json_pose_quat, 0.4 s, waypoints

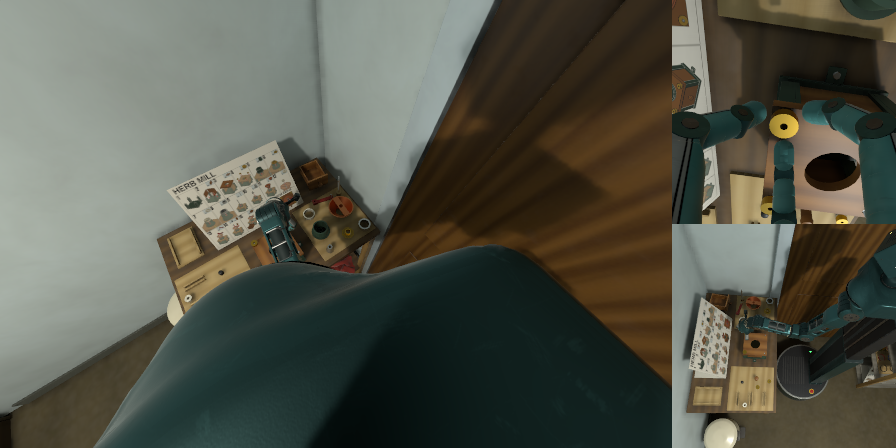R 525 -73 911, 5 -1 -100, -93 36 -5, 35, tips 0 -26 152, 23 13 152, -22 13 152. Base. Camera 83 -35 1702, 38 -25 -89, -55 -84 0
{"arm": {"position": [0.525, -0.073, 0.911], "rotation": [0.020, -0.567, 0.823, -0.018], "gripper": 0.035, "thumb": [0.000, -0.026, 0.152], "index": [0.023, 0.013, 0.152], "middle": [-0.022, 0.013, 0.152]}, "base": [0.000, 0.000, 0.000]}

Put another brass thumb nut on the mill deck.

{"arm": {"position": [0.510, -0.028, 0.939], "rotation": [0.016, -0.567, 0.824, -0.016], "gripper": 0.037, "thumb": [0.000, -0.027, 0.152], "middle": [-0.023, 0.014, 0.152]}}
